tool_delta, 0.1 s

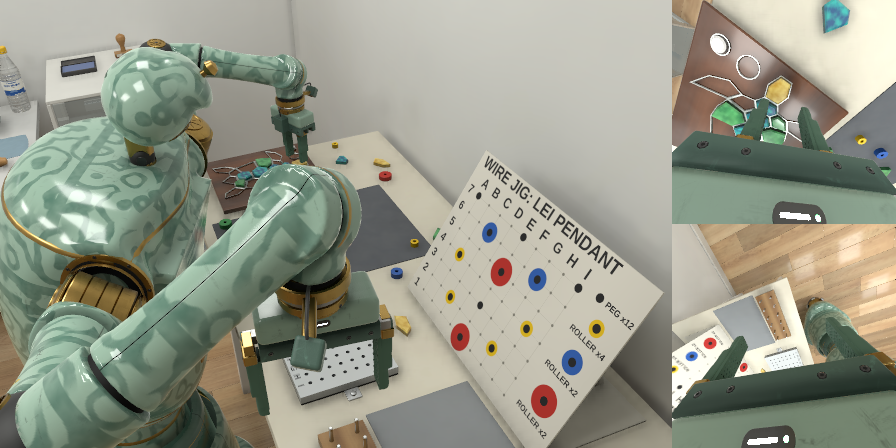R -40 498 445, 0 100 1, -97 1 -23, 110. L -138 756 1428, 2 100 0, 68 -1 -74, 42. Base. Camera 812, -3 56 83, 100 5 0

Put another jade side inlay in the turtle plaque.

R500500500 L473533494501499471501 B500500500
